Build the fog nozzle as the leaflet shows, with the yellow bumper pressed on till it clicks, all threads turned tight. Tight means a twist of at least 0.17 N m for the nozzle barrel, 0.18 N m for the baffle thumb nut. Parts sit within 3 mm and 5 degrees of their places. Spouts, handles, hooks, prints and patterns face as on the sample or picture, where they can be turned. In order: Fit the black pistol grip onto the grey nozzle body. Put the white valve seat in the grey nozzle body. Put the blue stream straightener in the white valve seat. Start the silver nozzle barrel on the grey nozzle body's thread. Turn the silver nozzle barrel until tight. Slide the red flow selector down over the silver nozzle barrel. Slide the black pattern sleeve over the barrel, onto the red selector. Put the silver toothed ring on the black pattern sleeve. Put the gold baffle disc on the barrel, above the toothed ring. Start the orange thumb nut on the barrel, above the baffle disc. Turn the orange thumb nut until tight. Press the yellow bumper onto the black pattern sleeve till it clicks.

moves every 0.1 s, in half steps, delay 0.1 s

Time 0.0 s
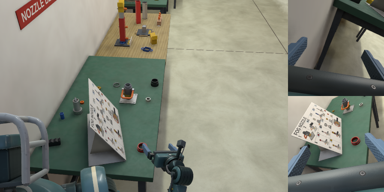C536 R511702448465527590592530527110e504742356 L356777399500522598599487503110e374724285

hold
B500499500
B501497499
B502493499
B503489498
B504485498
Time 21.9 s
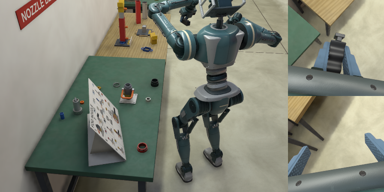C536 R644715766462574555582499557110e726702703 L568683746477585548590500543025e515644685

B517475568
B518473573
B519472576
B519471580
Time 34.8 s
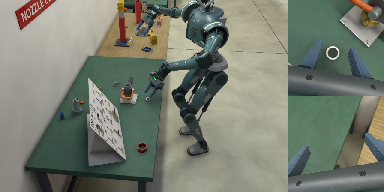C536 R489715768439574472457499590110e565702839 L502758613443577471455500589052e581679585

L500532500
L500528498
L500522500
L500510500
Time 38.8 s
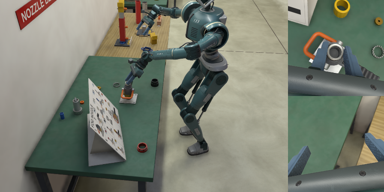C536 R489715768439574472457499590110e565702839 L469736618438577483474500596031e565670595

L500516500500500498500
L500526500500500496500
L500534500502500494500e488504509
L502536500502500494500
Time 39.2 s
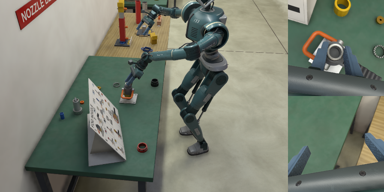C536 R489715768439574472457499590110e565702839 L468739618438577483474500596031e564671595

L502536500
L502534500
L502520500500500496500
L502506500500500500500
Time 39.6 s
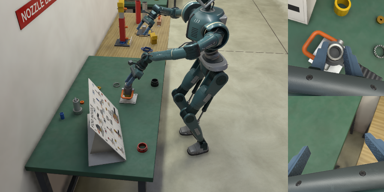C536 R489715768439574472457499590110e565702839 L468739618438577483474500596031e564670596

L500502500
hold
hold
hold
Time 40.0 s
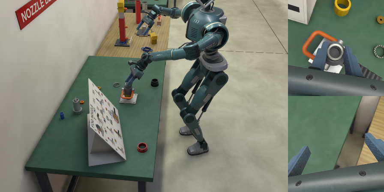C536 R489715768439574472457499590110e565702839 L468739618438577483474500596031e564670595

L500502500500500500513
hold
hold
hold
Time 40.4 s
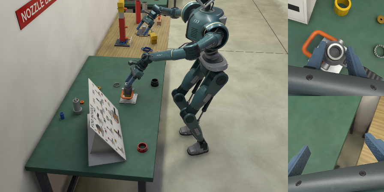C536 R489715768439574472457499590110e565702839 L468739618438577483474500596044e564670595

hold
hold
R500478504500504498460 L504480500
R500452510502508494460 L512462503500498500500
R497422516504514492460 L538452512500492500500
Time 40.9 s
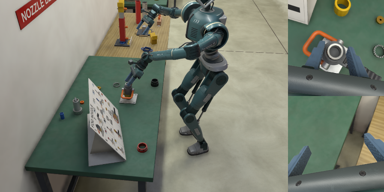C536 R489712768439575473459500591103e564702838 L469737618438577483474500596044e565670595

R497402520504516490460 L567458521500488500500
R497388522505518488460 L589466526500484500500
R499386522505518488462 L597476526500482500500
R497388520505520488500e426434465 L599480528500482500500
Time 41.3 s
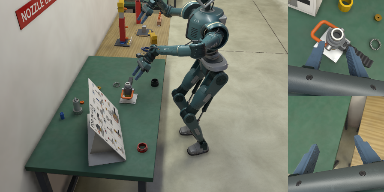C536 R488691772443580482469500595067e551697834 L483729623440577478465500594044e572666591

R497394520503518488500e449414478 L599480528498484500500
R499414518502514492500e469422485 L597478528498484500500
R499440512500510496500e486442493 L591482526500484500500
R498470506500506498500e496470500 L571486521500486498500
